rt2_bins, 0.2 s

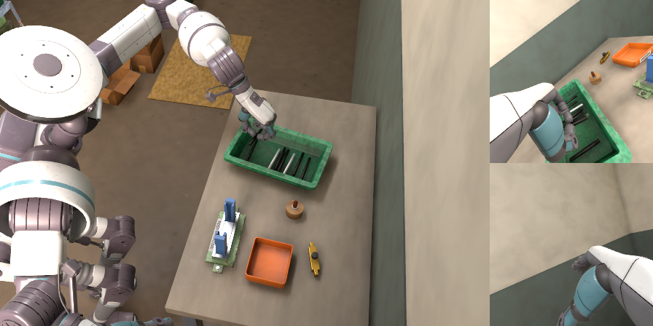R 404 -606 328, 85 4 -53, 27 -90 35, 119, tips 21 -14 152, 30 130 154, 6 130 155. L 666 72 109, -2 2 -100, -84 55 3, 0, tips 24 -46 133, 27 -71 135, 9 -54 81. Base. Camera 488 -842 1122, 10 62 -78, 99 -15 0

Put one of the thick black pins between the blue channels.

0 128 128 128 128 128 128 0 128 128 128 128 128 128 128 128 128 114 100 144 116 108 137 255 128 128 128 128 128 128 128 127 127 128 128 128
